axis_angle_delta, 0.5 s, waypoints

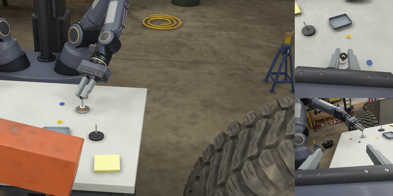R 459 -98 132, -11 99 -7, 99 10 -13, 110. L 550 280 67, 71 -35 -61, -44 -90 0, 18. Camera 1996 572 866, -87 -4 -48, -6 100 3

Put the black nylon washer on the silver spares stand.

right position: 0.0 0.0 0.0
left position: 0.0 0.0 -1.5; gripper: 1.6
